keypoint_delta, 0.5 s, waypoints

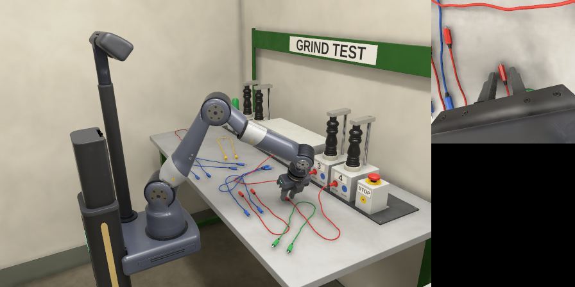R 240 714 1224, -15 91 40, 93 0 36, 28. Base. Camera 1581, -2 37 93, 100 5 0

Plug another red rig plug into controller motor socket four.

R500502500526500510474500490 B500500500
